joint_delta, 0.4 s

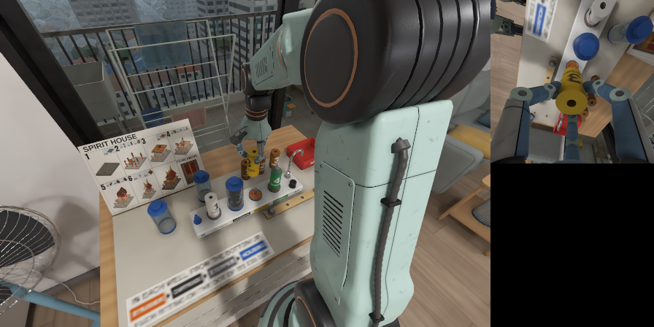R joints 22 9 106 3 59 -6, 403 -158 300, 0 1 -100, 95 -31 0, 36, tips 0 -27 146, 23 13 146, -22 12 145. Torso joints 305. Base. Camera 35 160 749, 56 -43 -71, -61 -79 0

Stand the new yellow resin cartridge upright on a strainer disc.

R521560519499418482485t500515494i483489492m517490492 B500500500
